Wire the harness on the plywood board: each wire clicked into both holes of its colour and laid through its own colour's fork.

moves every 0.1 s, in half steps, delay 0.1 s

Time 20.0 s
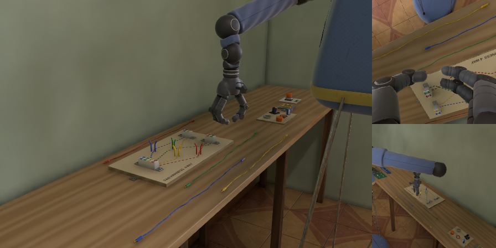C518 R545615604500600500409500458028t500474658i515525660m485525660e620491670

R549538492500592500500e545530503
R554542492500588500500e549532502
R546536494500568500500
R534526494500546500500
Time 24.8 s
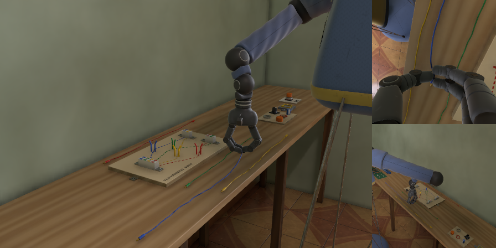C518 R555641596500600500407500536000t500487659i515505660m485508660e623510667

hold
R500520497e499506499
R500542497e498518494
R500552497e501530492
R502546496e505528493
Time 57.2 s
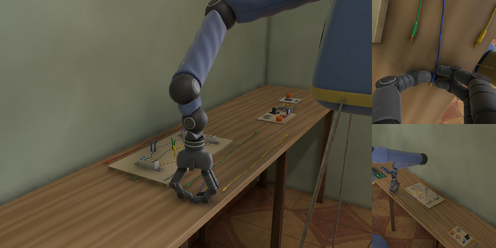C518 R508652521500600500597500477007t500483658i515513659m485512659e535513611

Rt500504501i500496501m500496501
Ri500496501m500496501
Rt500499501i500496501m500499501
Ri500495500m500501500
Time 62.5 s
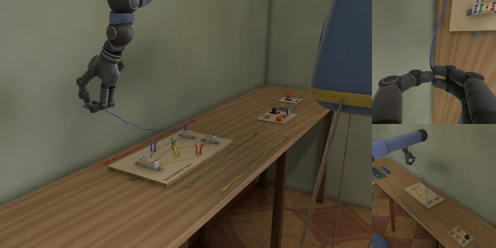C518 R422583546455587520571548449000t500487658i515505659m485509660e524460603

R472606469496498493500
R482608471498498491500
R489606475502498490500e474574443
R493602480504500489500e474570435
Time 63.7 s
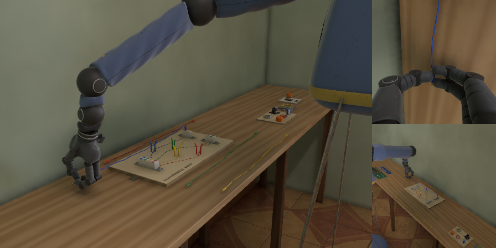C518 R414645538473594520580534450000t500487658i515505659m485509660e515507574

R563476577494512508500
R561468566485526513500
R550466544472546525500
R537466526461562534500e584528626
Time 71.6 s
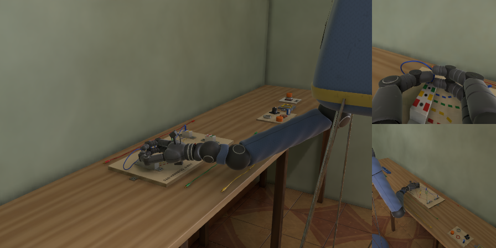C518 R461636580406514532530488595000t500487658i515504659m485508660e640602594

R504518499t500514491m500487493
R504522499
R504524499
hold
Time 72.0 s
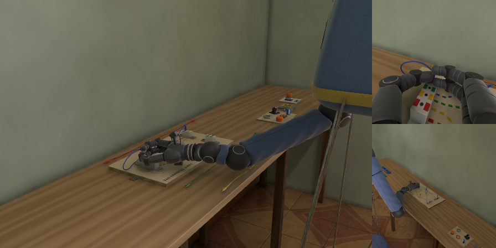C518 R461636580406513532530488595000t500487658i515504659m485508660e640602594

hold
hold
R506514498t500512492i500492495m500489493
R506504498t500505496i500500499m500497497
R504502499t500497499i500510501m500505499
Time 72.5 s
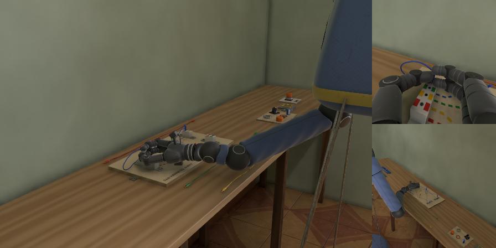C518 R461636580406514532530488595000t500488659i515504659m485508660e640602594

R509500498t500494500i500512501m500509500
R525492492496500501500t500493500i500512501m500509500e519496507
R535480485491502505500t500496501i500508501m500508501e529496506
R521460487488502505500i500503500m500503500e518496505
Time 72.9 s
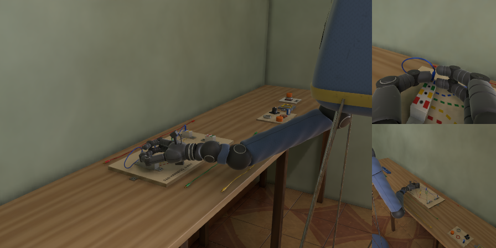C518 R463636580406514532530489595010t500483658i515515660m485515660e642602595

R495448488490502504500m500500501e498496504
R466460495i500499500m500499500
R451486496499500501500m500499500
R454498484
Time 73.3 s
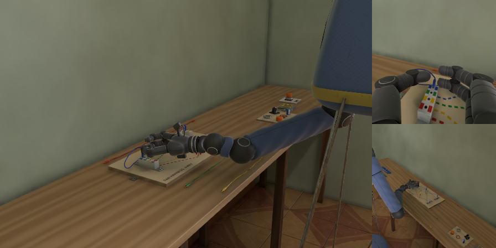C518 R463628578406514532532496595014t500481659i515518660m485518660e642602595

R469500471
R485498474m500499500
R492496485
Rm500492498
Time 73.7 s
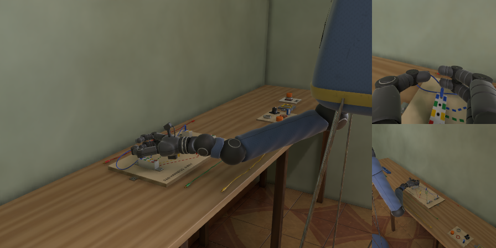C518 R457628575406514532532496595017t500481659i515517660m485523661e637603591

Rm500491498
Rm500490498
R491500490m500489497
R488502489m500488497
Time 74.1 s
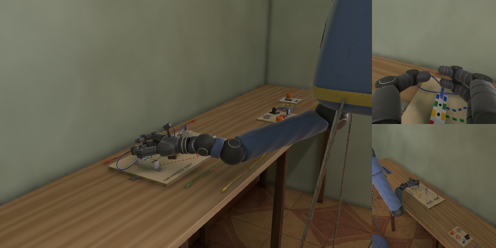C518 R456628575406514532532496595017t500481659i515517660m485523661e636603591

R489506488m500487497
R492510491m500488498e493500501
R495510491e494500502
R496512493m500488498
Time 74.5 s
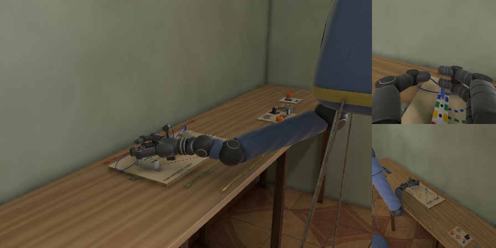C518 R455629575406514532532496595015t500481659i515517660m485520660e635603590

R499516493
R501520492
R502524490
R502526490
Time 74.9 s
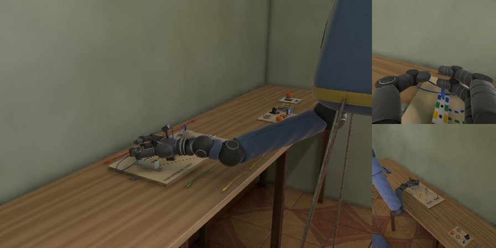C518 R455630575406514532532495595013t500481659i515517660m485516660e634603591

R503526492
R503526492m500492497
hold
hold
R506522492
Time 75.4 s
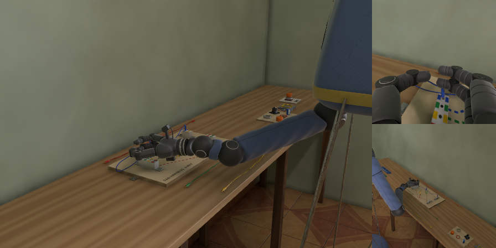C518 R455630575406514532531494595013t500481659i515517660m485516660e634603591

Rm500493498
R507522493
R507524493m500494498
R507528493
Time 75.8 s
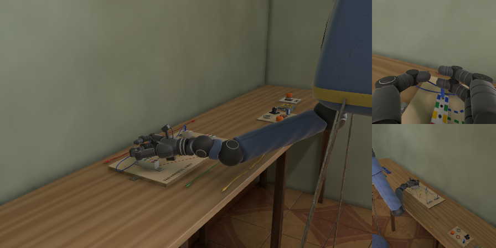C518 R455630575406514532531495595013t500481659i515517660m485516660e635603591

R507532493m500495498
R509534492
R509536492
Rm500496498
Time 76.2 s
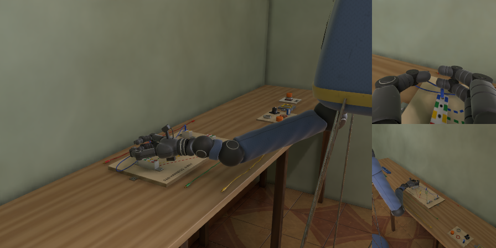C518 R455630575406514532531495595012t500481659i515517660m485515660e635603591

hold
R505508493m500495497
Rm500496497
R507498493
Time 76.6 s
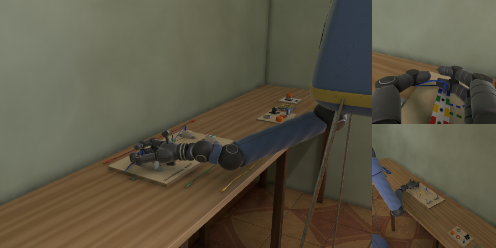C518 R455635575406514531531496595013t500481659i515517660m485516661e635604590

R499498496m500496497
R490494498
R492478499m500497497e490494506
R499462499m500499498e496492514
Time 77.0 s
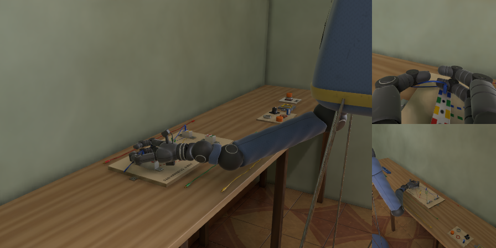C518 R454634575406514531531496595012t500481659i515517660m485514659e634604589

R510464494m500503501
R519476488m500504502
R515488490
R506494495
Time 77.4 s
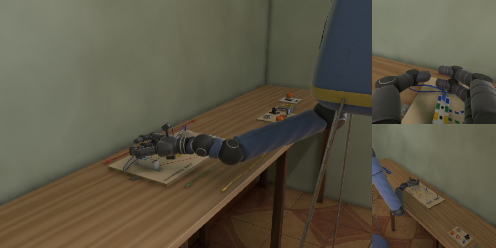C518 R456628574406514532532497595012t500481659i515517660m485515659e636603591

Rm500501501
hold
R500498497
hold
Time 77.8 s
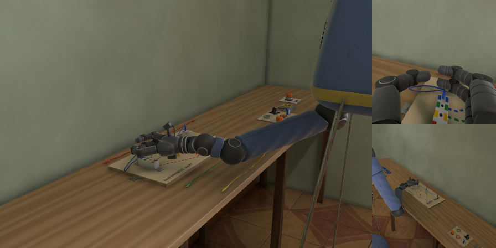C518 R456627574406514532532497595013t500481659i515517660m485517660e636603591

hold
R503502497
R504506499
R504510499
R501510499
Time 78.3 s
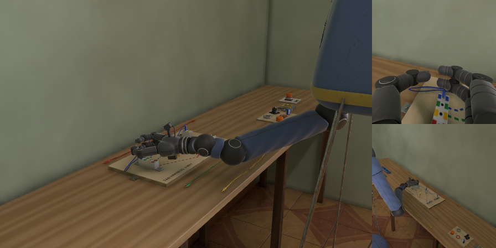C518 R457628574406514532532497595013t500481659i515517660m485517660e637603591

R501510499
R501510499
R504516499
R504522499
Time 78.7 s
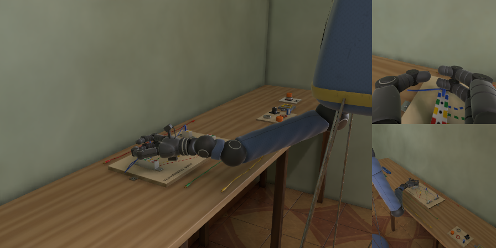C518 R457629574406514532532496595013t500481659i515517660m485516660e637603590

R506526498
R506532498e503502500
Rm500501501
hold
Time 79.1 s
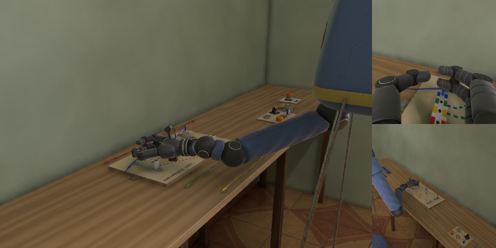C518 R457630574406514532532495595014t500481659i515517660m485518661e636603591

Rm500495496
Rm500494495
Rm500493494
Rm500492493
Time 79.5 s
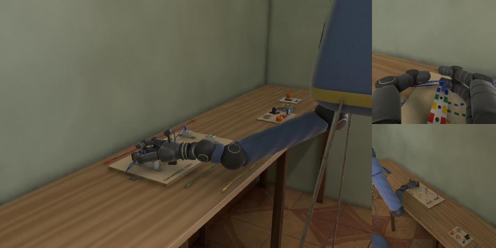C518 R457634575406514531531496595016t500481659i515517660m485523664e637604591

R506500492m500490493
R500500494m500489492
R495498497m500489492
R493488495m500489492
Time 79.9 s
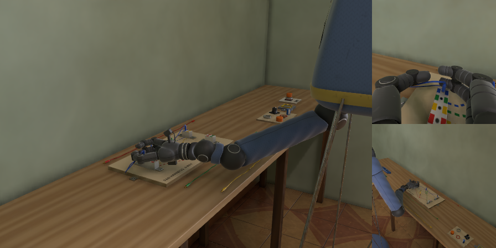C518 R456634575406513531531496595016t500481659i515517660m485521662e636603591

R495476494
R498466494
R500462494e498494510
R502474496m500499500
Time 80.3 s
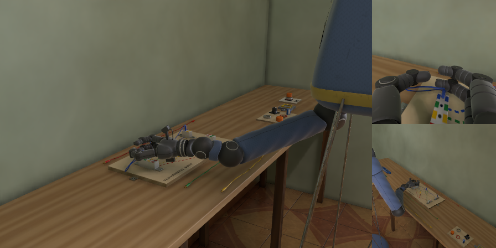C518 R455630575406514531531497595011t500481659i515517660m485512655e635603591

Rm500502503
Rm500505505
Rm500505504
R503498497m500504503
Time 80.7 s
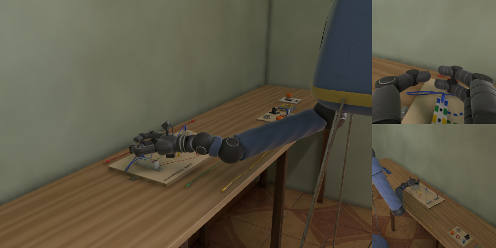C518 R455627575406514532532497595011t500481659i515517660m485513657e635603592

R512502492
R520506490
R516504491
hold
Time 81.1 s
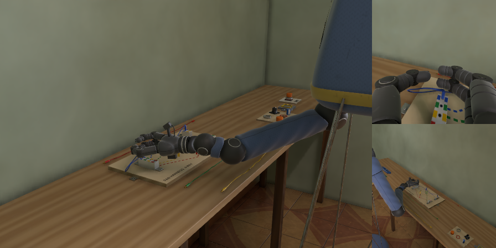C518 R457628574406514532532497595013t500481659i515517660m485516660e637603591

hold
Rm500500499
hold
hold
R503498497
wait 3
R503504497
R503508497
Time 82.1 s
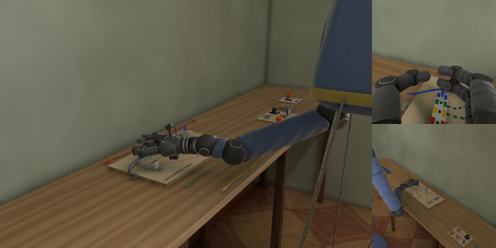C518 R458628574406514532532497595013t500481659i515517660m485517660e637603591

R502510496
R502510496
R503514497
R503518497
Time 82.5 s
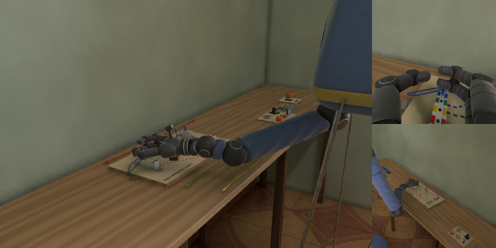C518 R458629574406514532532496595013t500481659i515517660m485517659e637603591

R503522497
R503526497
R503530497m500501501e500502500
R503532497m500501502
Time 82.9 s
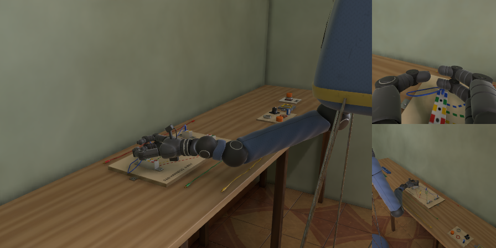C518 R458629574406514532532495595013t500481659i515517660m485516659e637603590

R503534497
hold
Rm500501502
hold
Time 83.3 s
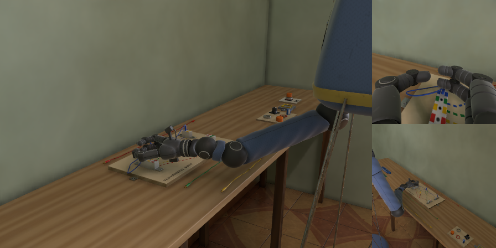C518 R457631574406514532531494595014t500481659i515517660m485517660e636603591

R507522499t500498500i500502500m500503501
R507506499m500504501
R510488496t500498500i500502500
R532476488499500501500m500504501
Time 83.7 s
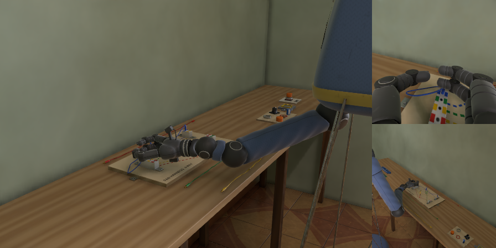C518 R458630574406515532531494595016t500480659i515518660m485518661e637603591

R557464479509496498500m500503500e545490521
R561456475534486484500e541470555
R545450479557476468500m500499499e519454585
R531454481570470462500m500498499e503442597
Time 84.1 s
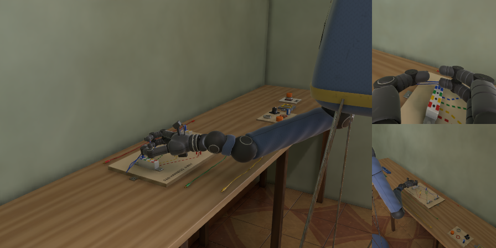C518 R467625571406517529527484595019t500479659i515519660m485522661e644601596

R524460482575466461500e494436599
R521464481575462461500e490432597
R522468483573458462500e487428597
R525474480572456463500e484424594
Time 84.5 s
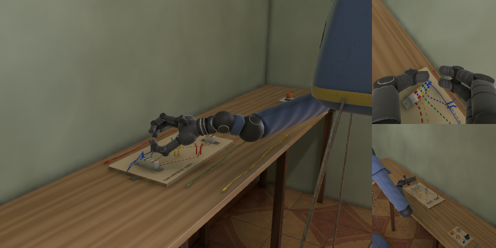C518 R472617568407531520494435576018t500479659i515519660m485520660e643589615

R524478479569454463500
R523486477567450464500
R523492477566446466500
R521496476564444467500e459416571
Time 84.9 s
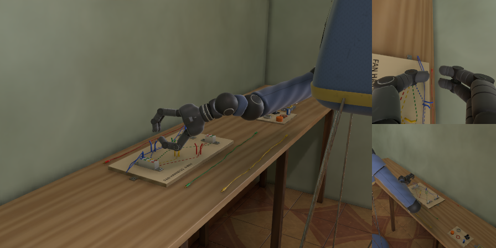C518 R477613564412547510457414528018t500479659i515519660m485520660e639575632

R520498474563444468500e447420563
R517504477560442468500e439426552
R518508478556440469500e429432541
R517508480556436469500e416432532
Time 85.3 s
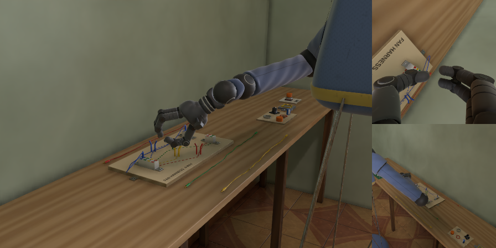C518 R482614559422563502440426469018t500479659i515519660m485520660e629560643

R517508480553434469500e404436521
R515508478550432469500e392434513
R517510477549430468500
R515508478547428469500
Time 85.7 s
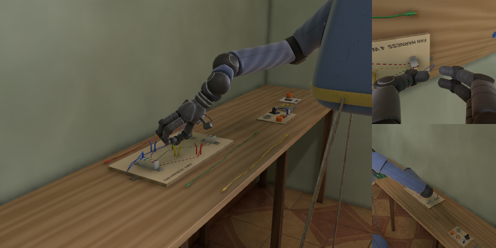C518 R486617555436577496455458421018t500479659i515519660m485520660e612548648

R515508478544428469500
R515508478540424470500
R516510475537422470500e395440478
R517512474534422469500e398444473
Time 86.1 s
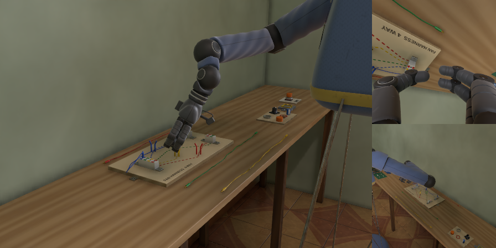C518 R490619551455589494499493400018t500479659i515519660m485520660e590537646

R517510474531420472500e403450466
R520512471527418470500
R520512469523418472500
R523514466520418471500
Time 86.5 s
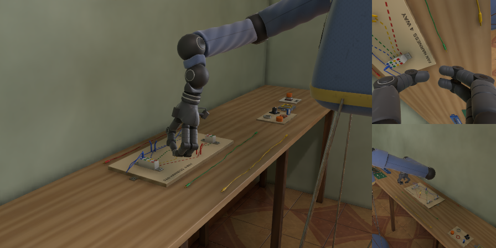C518 R494623546477597495554509416018t500479659i515519660m485520660e571527640

R525516465517420474500
R522516467513434478500e433468458
R517512474507452483500e444454470
R511504485502474490500e467460487
